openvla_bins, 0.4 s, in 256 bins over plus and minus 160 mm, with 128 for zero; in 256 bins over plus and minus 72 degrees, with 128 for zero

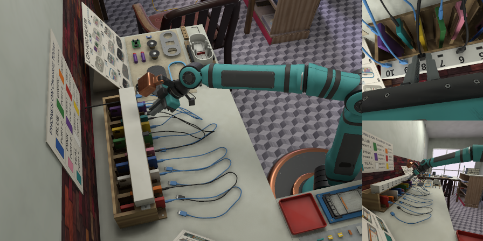R -110 -38 1227, -68 54 49, 21 79 -58, 15. Camera 1964, -3 -59 -81

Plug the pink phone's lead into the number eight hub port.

122 129 129 128 128 128 0
